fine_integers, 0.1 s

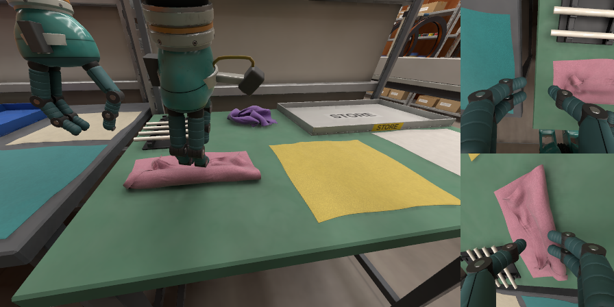R 440 0 69, 29 -2 -96, -92 26 -28, 30, tips 0 -24 146, 12 23 147, -12 23 146. L 500 182 98, -5 0 -100, 0 -100 0, 30, tips 0 24 146, 12 -23 147, -12 -23 146. Base. Head -9 31. Camera 197 -13 200, 84 -13 -52, -15 -99 0
44020,16,6902,-17629,23129,-2786,3007,0,-2441,14555,1151,2284,14670,-1152,2269,14633,50042,18221,9754,31369,-25,-747,3048,0,2442,14562,1151,-2313,14661,-1152,-2319,14649,0,0,0,-1491,5485

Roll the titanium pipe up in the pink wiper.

43995,1553,6118,-18924,21611,-3350,3017,0,-2381,14535,1152,2251,14647,-1152,2283,14624,50446,18766,9954,31346,110,-476,3062,0,2419,14529,1152,-2326,14686,-1152,-2334,14642,-14,-14,0,-1490,5480
